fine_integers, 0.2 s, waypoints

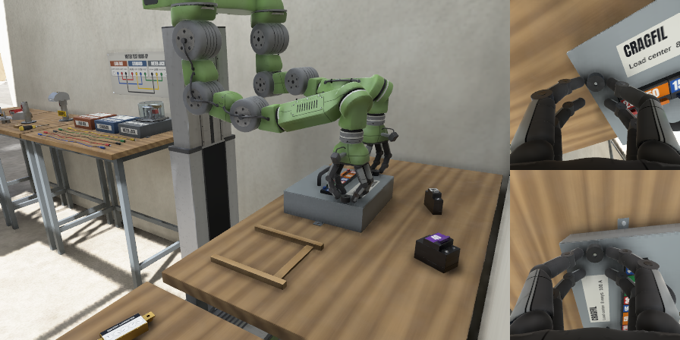R 561 -154 89, 0 0 -100, -100 7 0, 31, tips 18 -24 147, 18 23 146, -18 23 146, -18 -23 146. L 543 83 89, 0 0 -100, -47 -88 0, 31, tips 19 24 147, 18 -23 147, -18 -23 147, -18 23 147. Base. Camera 908 -1057 485, -56 76 -32, 81 58 -4
56072,-15385,8918,21383,-22985,-5,3137,1795,-2406,14669,1842,2331,14646,-1842,2326,14645,-1842,-2286,14641,54296,8311,8888,-30435,7668,42,3124,1863,2379,14668,1842,-2345,14662,-1842,-2312,14659,-1842,2301,14672,0,0,0

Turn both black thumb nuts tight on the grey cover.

55223,-15565,8892,26147,-17350,3,3139,1794,-2433,14651,1842,2344,14640,-1842,2291,14666,-1842,-2299,14658,54078,7456,8922,-31391,369,70,3100,1864,2385,14632,1842,-2467,14640,-1842,-2339,14667,-1842,2269,14657,-18,4,0
